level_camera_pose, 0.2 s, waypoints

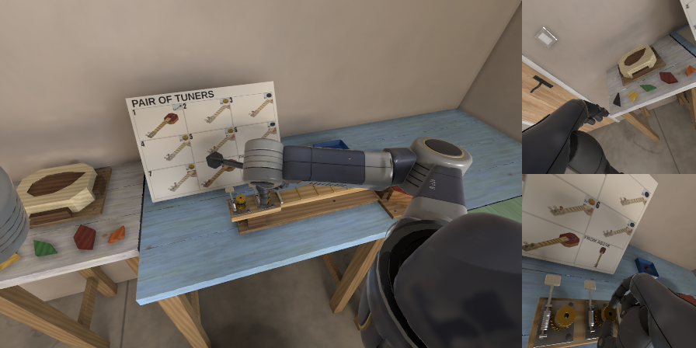R 14 470 420, -1 100 0, 24 0 97, 9, tips 16 30 106, 18 64 108, 7 45 62, -10 43 56, -22 42 51. L -537 303 43, 0 100 0, 53 0 -85, 96, tips 15 12 123, 21 -106 124, 4 -106 125, -13 -107 122, -28 -104 102. Base. Camera 1371, 0 68 73, 100 0 0
R504617355499600500524500597009t500500500i500500500m500500500r500500500l500500500 L366576261500600500553500415096t500500500i500500500m500500500r500500500l500500500 B500500500

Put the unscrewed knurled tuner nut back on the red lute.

R503618355500600499560501580000t501503499i501495498l501499500
